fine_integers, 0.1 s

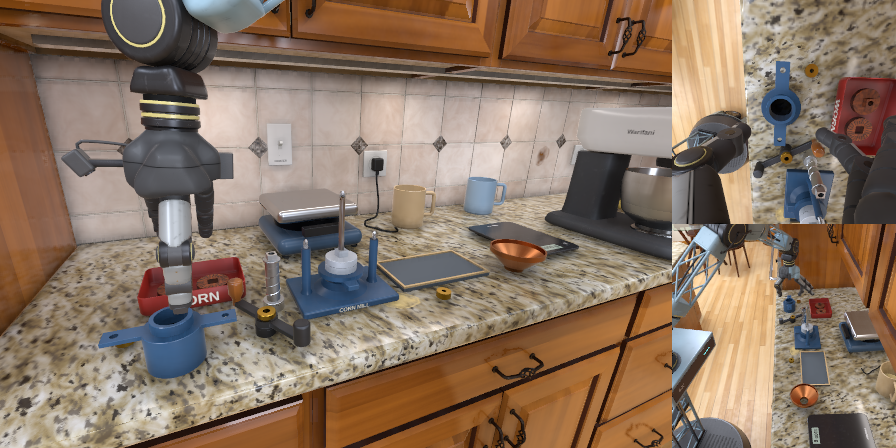R 432 684 1040, -2 6 -100, 98 22 0, 88, tips 0 -57 176, 30 125 157, 0 54 178, -30 124 157. Camera 24 553 1234, 94 -15 -31, -16 -99 2
43172,68426,104024,-19364,-24102,-543,8830,0,-5718,17614,3034,12459,15692,0,5442,17810,-3034,12438,15717

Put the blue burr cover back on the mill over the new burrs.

42329,69887,101814,-19605,-24497,-108,8863,0,-5677,17583,3034,12428,15720,0,5464,17815,-3034,12396,15733
